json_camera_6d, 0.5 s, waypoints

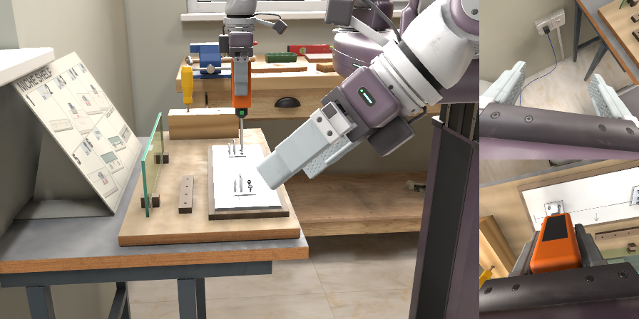R 1 -162 1054, 1 94 34, 7 34 -94, 46. L 57 7 487, -69 60 42, 48 -7 88, 94. Base. Camera 1190, -1 -94 -34
{"right": {"position": [0.001, -0.162, 1.054], "rotation": [0.998, -0.029, 0.062, 0.068, 0.343, -0.937], "gripper": 0.046}, "left": {"position": [0.057, 0.007, 0.487], "rotation": [-0.551, -0.800, 0.237, 0.476, -0.068, 0.877], "gripper": 0.094}, "base": [0.000, 0.000, 0.000]}

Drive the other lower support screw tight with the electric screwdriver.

{"right": {"position": [0.002, -0.156, 1.057], "rotation": [0.998, -0.030, 0.061, 0.068, 0.342, -0.937], "gripper": 0.037}, "left": {"position": [0.057, 0.007, 0.487], "rotation": [-0.551, -0.800, 0.237, 0.476, -0.069, 0.877], "gripper": 0.094}, "base": [0.000, 0.000, 0.000]}
